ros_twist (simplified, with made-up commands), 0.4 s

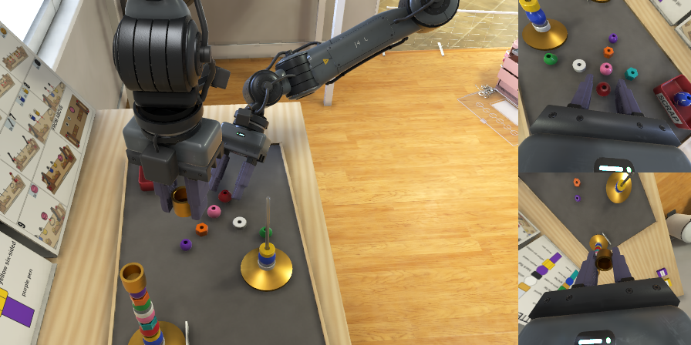R 572 -213 285, 0 0 -100, 67 74 0, 29. L 355 -86 38, 51 -60 -62, -77 -64 0, 42. Base. Camera 973 -292 738, -64 29 -71, 41 91 0

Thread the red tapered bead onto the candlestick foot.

right_twist: {linear: {x: 0.000, y: 0.000, z: 0.000}, angular: {x: 0.00, y: 0.00, z: 0.00}}
right_gripper: {position: 0.000}
left_twist: {linear: {x: 0.004, y: -0.005, z: -0.020}, angular: {x: 0.00, y: 0.00, z: 0.00}}
left_gripper: {position: 0.037}
cmd_vel: {linear: {x: 0.000, y: 0.000}, angular: {z: 0.000}}
